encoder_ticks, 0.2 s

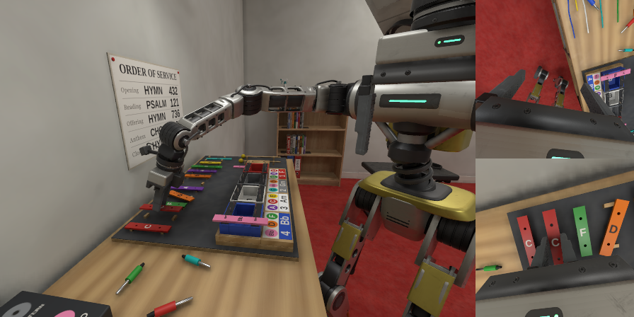R joints 93 34 -115 54 -93 64 -113, 630 -360 58, 25 -23 -94, -68 -73 0, 23. L joints 117 35 -94 94 -67 100 -105, 436 140 284, 0 0 -100, 26 -97 0, 110. Torso joints 372. Base. Camera 732 220 351, -51 -81 -29, -84 54 -3
3110,2435,738,2661,995,2776,760,23,3375,2444,975,3115,1283,3181,852,110,372,0,0,2048

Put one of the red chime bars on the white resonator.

3169,2494,725,2805,967,2810,835,0,3375,2444,975,3116,1283,3181,853,110,372,0,0,2048
